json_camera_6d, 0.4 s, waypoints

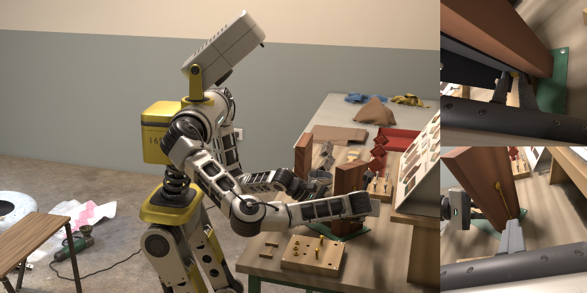R 406 181 1592, 25 16 96, 96 8 -26, 0. L 376 218 1755, 85 53 5, -53 84 -11, 18. Base. Camera 1667, 0 -94 -33
{"right": {"position": [0.406, 0.181, 1.592], "rotation": [0.123, -0.983, 0.137, 0.961, 0.084, -0.262], "gripper": 0.000}, "left": {"position": [0.376, 0.218, 1.755], "rotation": [0.097, -0.066, -0.993, -0.526, 0.844, -0.107], "gripper": 0.018}, "base": [0.000, 0.000, 0.000]}

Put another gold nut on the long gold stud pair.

{"right": {"position": [0.406, 0.181, 1.592], "rotation": [0.123, -0.983, 0.137, 0.961, 0.084, -0.262], "gripper": 0.000}, "left": {"position": [0.345, 0.200, 1.760], "rotation": [0.094, -0.061, -0.994, -0.525, 0.845, -0.102], "gripper": 0.018}, "base": [0.000, 0.000, 0.000]}
